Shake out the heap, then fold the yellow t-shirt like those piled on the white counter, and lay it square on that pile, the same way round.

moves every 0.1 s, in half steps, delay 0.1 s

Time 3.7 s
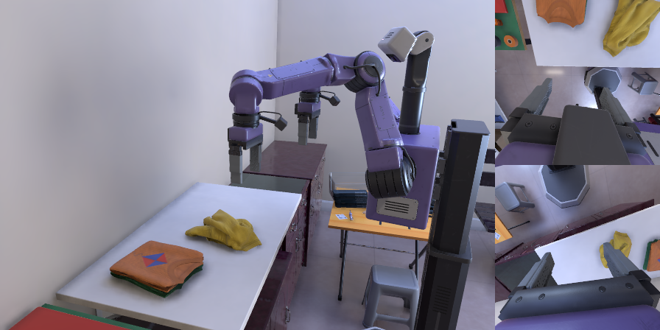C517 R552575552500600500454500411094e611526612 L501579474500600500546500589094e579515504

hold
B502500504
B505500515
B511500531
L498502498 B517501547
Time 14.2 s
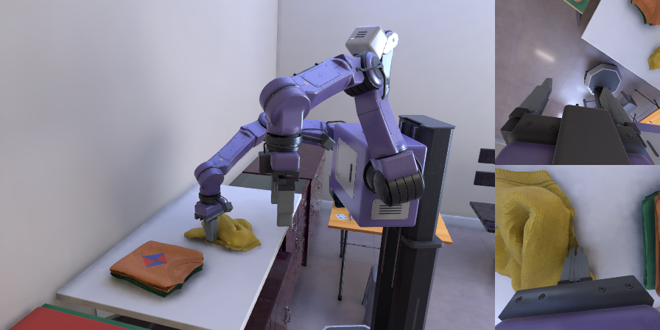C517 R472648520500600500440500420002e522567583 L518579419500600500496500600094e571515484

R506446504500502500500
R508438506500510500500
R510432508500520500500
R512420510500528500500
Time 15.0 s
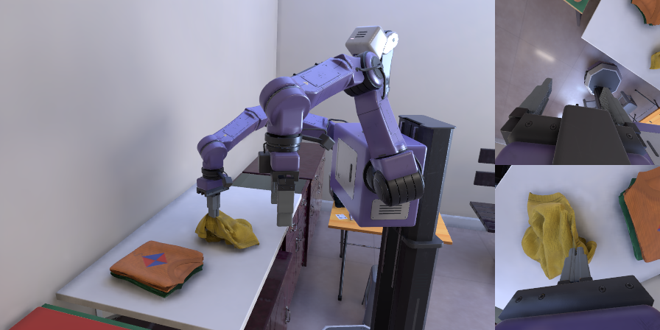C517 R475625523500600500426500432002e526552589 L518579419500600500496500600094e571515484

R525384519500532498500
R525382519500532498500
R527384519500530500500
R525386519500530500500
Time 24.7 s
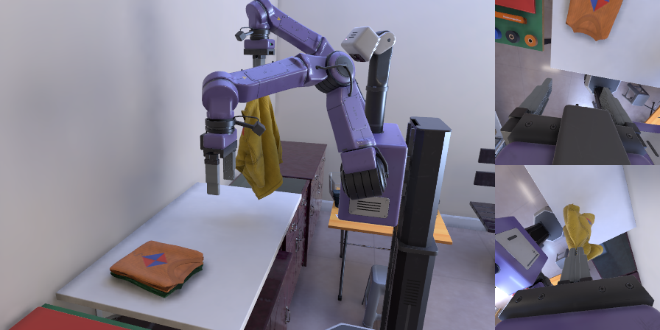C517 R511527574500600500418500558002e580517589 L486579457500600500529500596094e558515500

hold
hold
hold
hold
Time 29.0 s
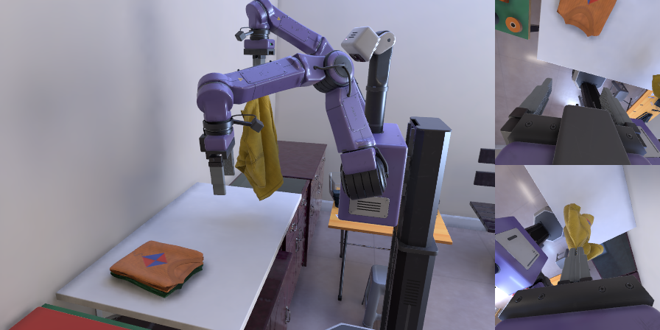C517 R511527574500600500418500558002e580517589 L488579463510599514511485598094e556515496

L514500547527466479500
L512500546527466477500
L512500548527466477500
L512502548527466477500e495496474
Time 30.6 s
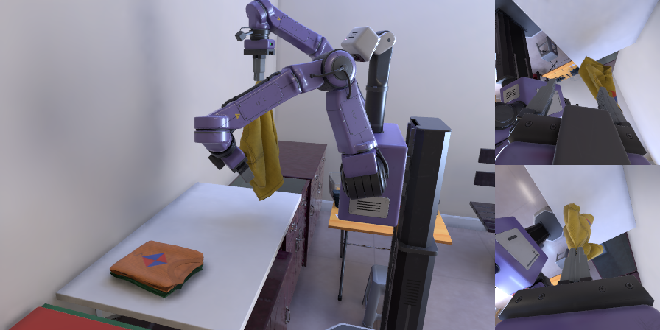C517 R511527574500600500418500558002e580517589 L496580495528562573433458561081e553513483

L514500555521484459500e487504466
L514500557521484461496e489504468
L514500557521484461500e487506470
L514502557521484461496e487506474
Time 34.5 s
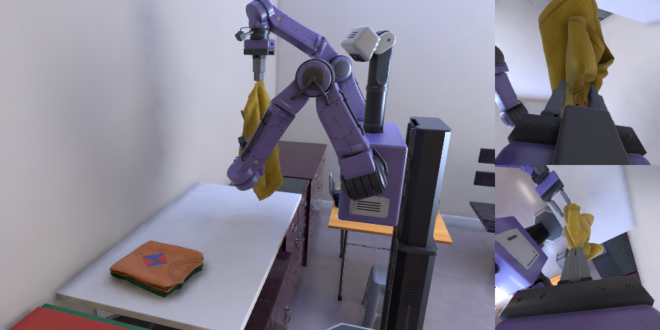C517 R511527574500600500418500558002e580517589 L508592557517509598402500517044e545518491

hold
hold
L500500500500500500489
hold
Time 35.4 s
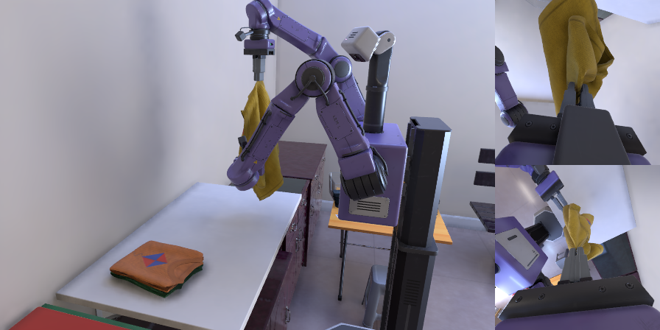C517 R511527574500600500418500558002e580517589 L508592557517509598402500517012e545518491

hold
L502498500500500500495
L500498500
hold
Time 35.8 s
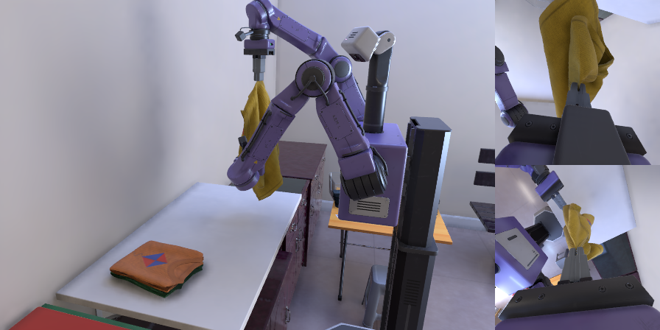C517 R511527574500600500418500558002e580517589 L508592557517509598402500517003e545518491

hold
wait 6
Le495500482
Le484502443
L500500500e471506405
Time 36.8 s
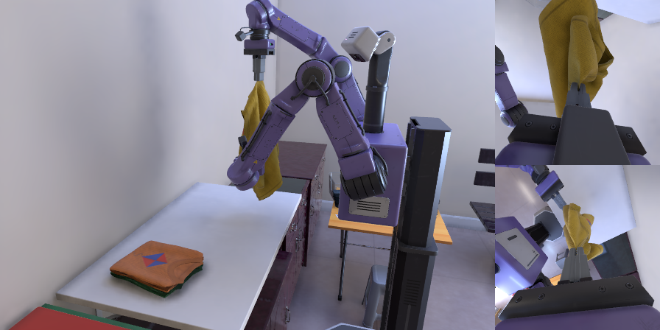C517 R511527574500600500418500558002e580517589 L508592557517509598402500517003e544518488

Le464516381
Le463526371
Le463538369
Le465550371
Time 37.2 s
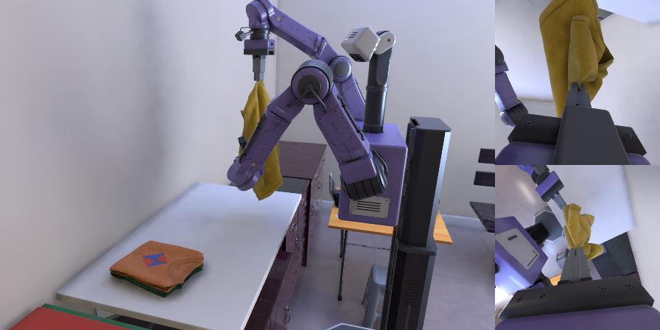C517 R511527574500600500418500558002e580517589 L508592557517508598402501517003e538521469

Le466562375
L500500500e468574381
Le472582389
Le476590397
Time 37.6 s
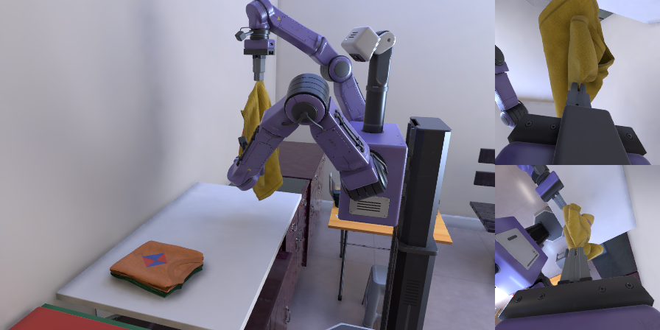C517 R511527574500600500418500558002e580517589 L508592557517508598402500518003e532532449

Le479594409
Le483596419
Le486594431
L500500498e490590442
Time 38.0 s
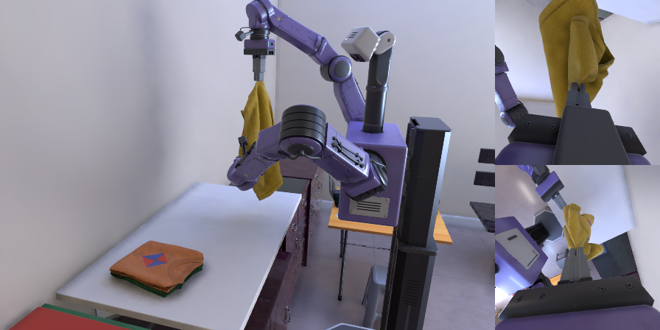C517 R511527574500600500418500558002e580517589 L508592557517508598402500518003e529547436

Le494586452
Le495582460
Le497578466
Le497572474
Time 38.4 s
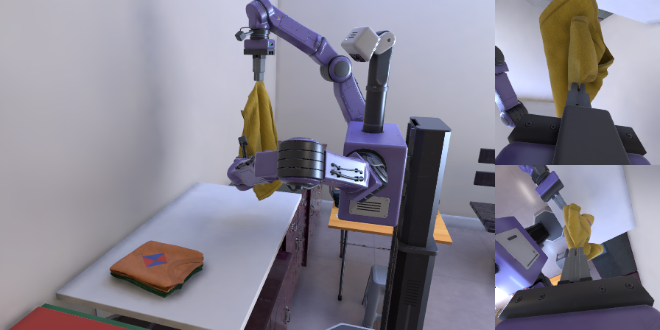C517 R511527574500600500418500558002e580517589 L508592557517508598402500517003e528560429

Le499568478
R502500502 L498500496496500502500e503550482
R504502504500498502500 L496498488492500504500
R506504504498496504500 L497494482488500506500
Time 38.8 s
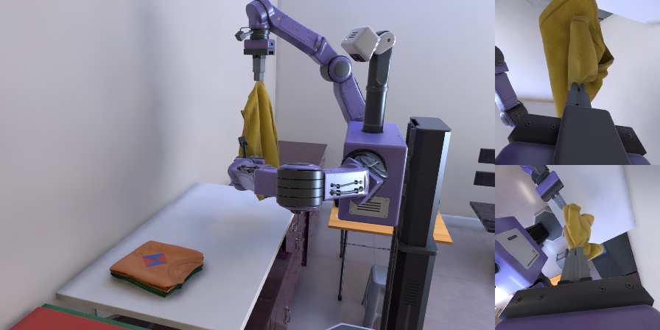C517 R511527574500600500418500558002e581517589 L508592557517509598402500517003e528569426

R508504506498494506500 L499490476486500507500
R508504506496494508500 L499488472484500507500
R508506506496494508500 L497484468482500509500
R508506506496494508500 L495484464478500509500
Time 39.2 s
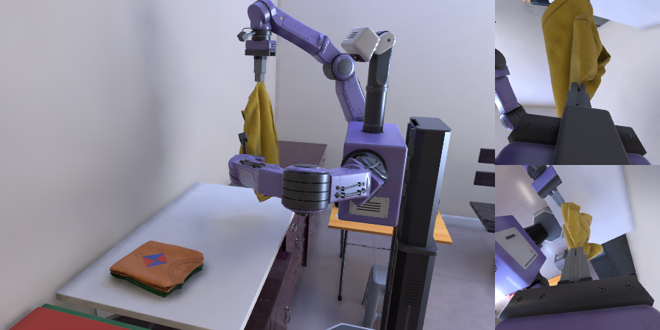C517 R512528575497600499417498555002e585515592 L508590553516517597402498517003e532566423

R508508506496494508500 L493480462478498511500
R510508508496492508500e533488539 L491476458476498511500e535474483
R512508508496492510500e532490545 L492470456476498511500e537478483
R512508510494490510500e530492551 L492466454474500511500e535482483
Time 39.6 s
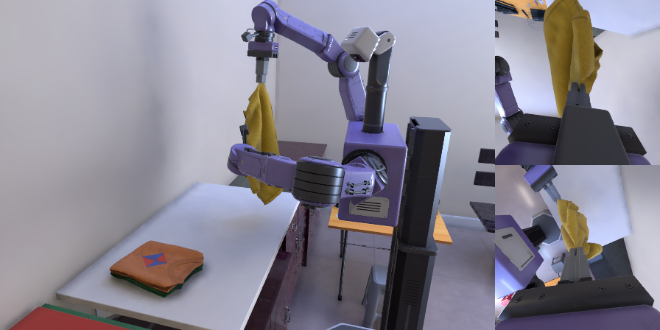C517 R514529576493600496415496552002e590513598 L506587546514530594402494517003e538561420

R512508510494490510500e530494549 L492462452472500513500e531488485
R510508510494490510500e528496549 L490458450472500513500e524496487
R510508508494492510500e526498551 L490452448472500513500e518502489
R512510508496492512500e526502551 L490446448472498513500e512502492
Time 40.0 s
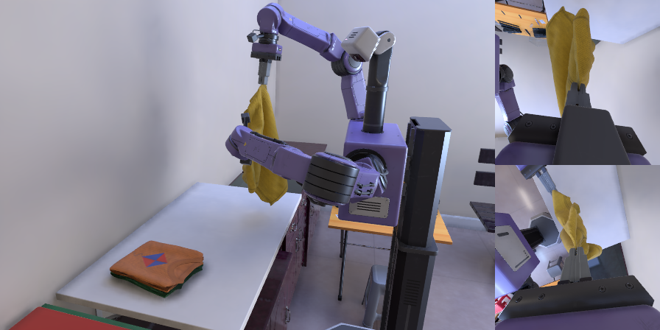C517 R515530578487599493412492548002e595512606 L505581539512544589402490518003e543560418

R512510508494490512500e524504553 L490442450470498513500e506498498
R512510510496490512500e524506553 L490438452470498513500e502488504
R512508510494490512500e520508553 L492434456470500513500e498478510
R512508512494490510500e520510551 L493432460469500515500e498468514
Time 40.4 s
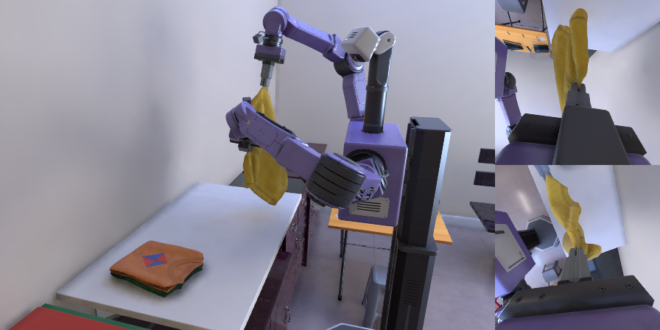C517 R517532579482598489411488543002e599513614 L503572530507559581403486519003e543559418

R512510510494490510500e518514551 L495430464471500515500
R512510510496490510500e516514551 L497430468472500513500
R512510510496490510500e514516551 L499430472472500513500
R512508510496490510500e514518549 L499432478472500513500
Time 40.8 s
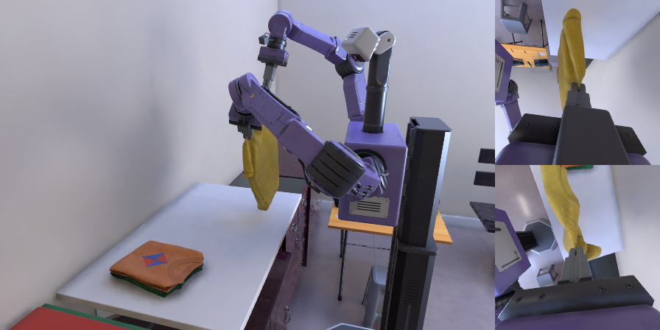C517 R519534580477596485409484539002e602515622 L502561524502571570404481521003e544552421

R512508510494490510500e512520548 L499436482474500513500
R510508508494490510500e510520546 L500438486474498513500
R510508508494492510500e510522544 L500442488476498511500
R510508506496492510500e509522540 L502446490476498511500
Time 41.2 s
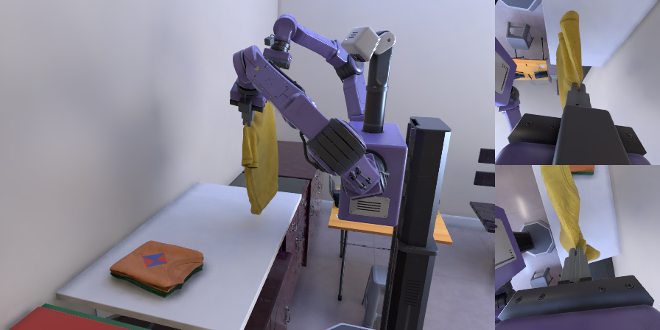C517 R520535582473594480408480534002e603518629 L502550521496581559405478524003e545542426

R510508508496492508500e507522538 L502450492478500511500
R510508508496492508500e505522536 L504454496480500511500
R508506508496494506500e503522534 L504458498480500509500
R508506506498494506500e501520532 L504464500482500509500
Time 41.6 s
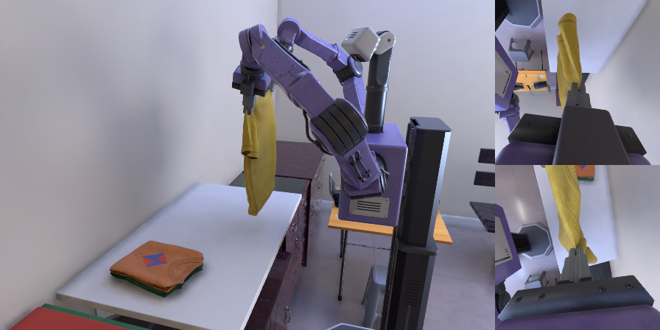C517 R522536583469592477408477531002e604522635 L503543520491587548407476526003e547535432

R506504506498494506500e499520528 L504468500484500507500
R506504504 L502476500488500506500
hold
hold
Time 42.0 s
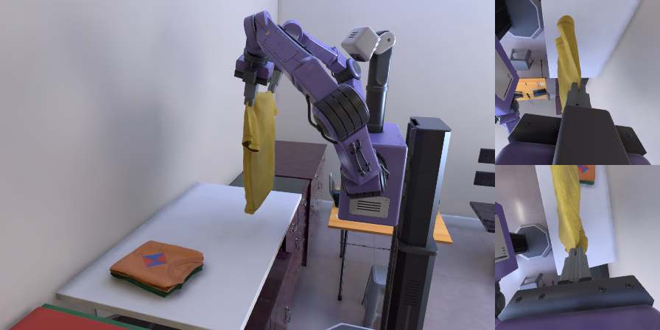C517 R523537584467591475408475529002e604524639 L503538520488591541408474529003e548530436

hold
hold
hold
R500500500500500502500
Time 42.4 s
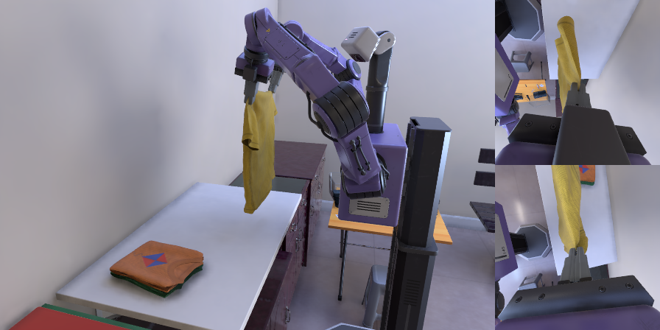C517 R523537584467591475408475529002e604524639 L503537520487591540408474529003e548530436

hold
hold
R500500500
hold
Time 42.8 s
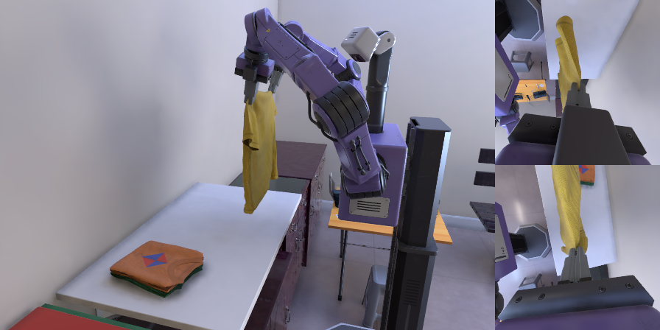C517 R523537584466591475408474529002e605524639 L503537520487591540408474529003e548530436

hold
hold
hold
hold
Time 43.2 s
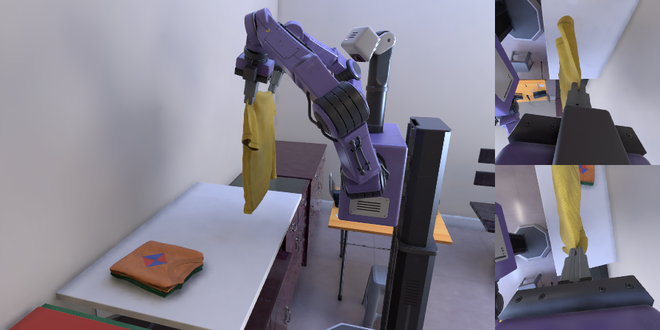C517 R523537584466591475408474529002e605524639 L503537520487591540408474529003e548530436

hold
hold
R492514504e486512511 L492500504
R482528505e475520521 L482500505
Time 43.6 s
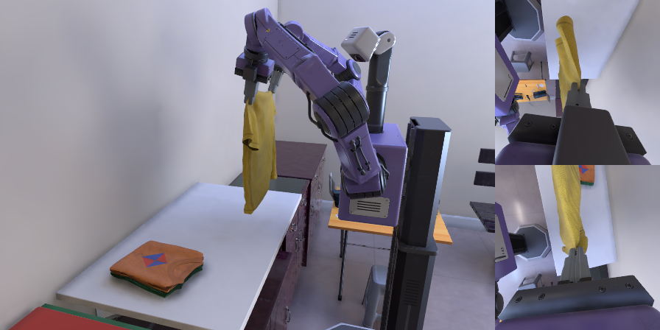C517 R523538584466591475408474529002e604524640 L503537520487591540408474529003e548530436

R474540509e465530527 L474500509
R459546515e459530525 L458506512
R409564529 L409534529
R362578543 L362560541e432506558
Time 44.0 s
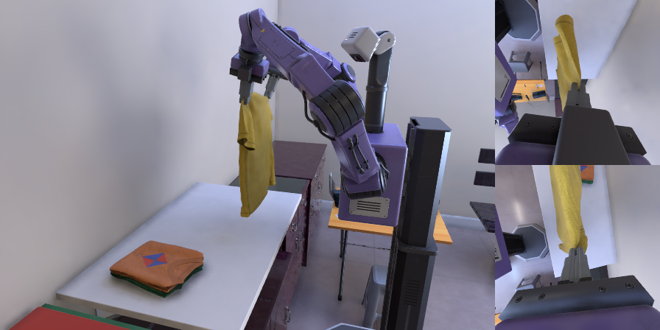C517 R517544586466591474408474529002e598529643 L497538522488591540408475529003e545529440

R369568539 L371562539e434508554
R423540523 L423538521500498502500e463508527
R538482487 L538484487e523500477
R636436459 L636436459e566494444
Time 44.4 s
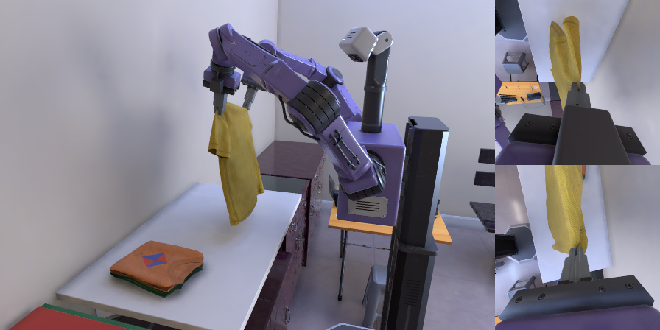C517 R500553591467591474407475529002e590531643 L481546527488591539407475529003e538530445

R650430455 L648430455
R589460475 L589460473
R460520513 L460520513
R356566543 L356566543e434506554
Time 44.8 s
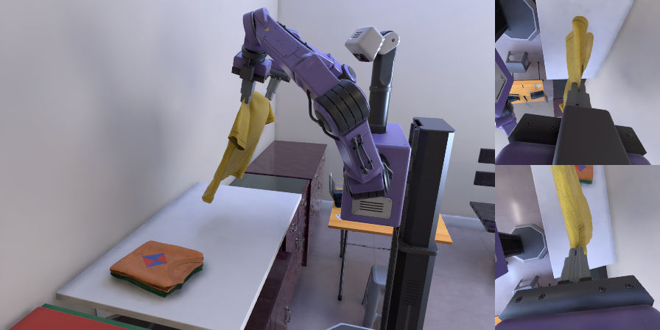C517 R519544585465590475408472529002e598530644 L500537521485590540408472528003e546529439

R350570545 L350570545
R417540525 L415542525
R544478488 L545480486
R644432457 L642432457502500504500e564494444
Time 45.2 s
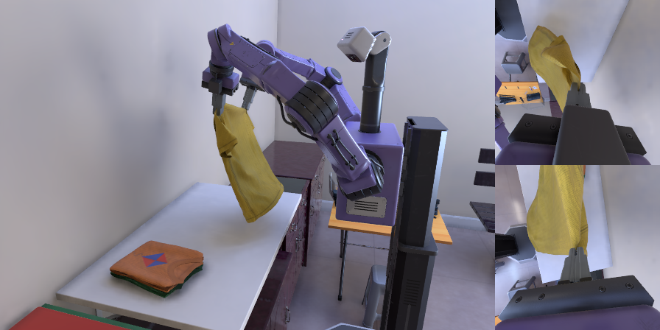C517 R501553591468591474407475529002e590531643 L481546527488591539407475528003e538530445

R648430457 L648430455
R583464475 L583462475
R455522514 L456522512
R358566543 L358564543e434506556
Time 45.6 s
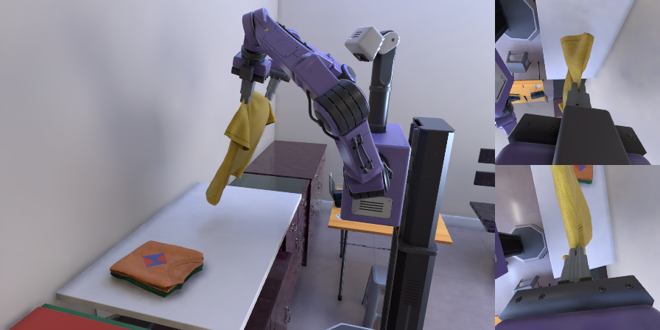C517 R519544585465590475408472529002e598530644 L499537521486590540408473528003e546529439

R354568545 L354568543e430510558
R419538525 L419540525
R544478488 L545480486
R640432457 L642432457e564492444
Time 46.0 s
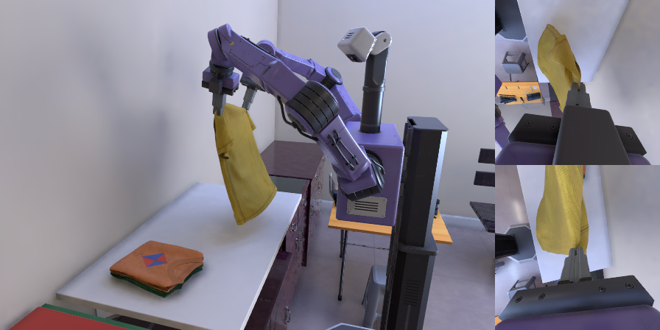C517 R501553591468591474407475529002e590532643 L481546527488591540407475529003e538530445

R648430455 L646430455
L595458471
R530490491
L494504502
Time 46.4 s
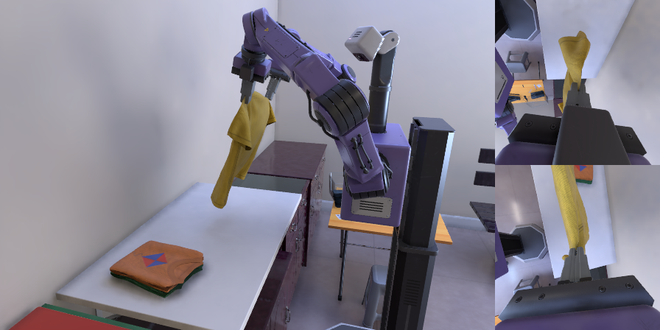C517 R521544585465590475408473529002e599530645 L501537521486590540408473528003e547529438

hold
hold
hold
hold
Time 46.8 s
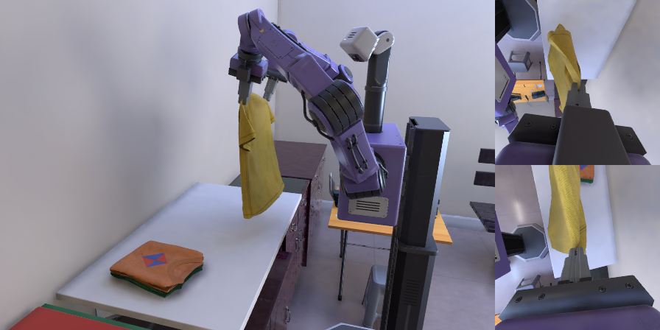C517 R520544585466591475408474529002e599530645 L500537521487591540408474528003e547529438

hold
L494502502
R496502502 L494502502
R498500502
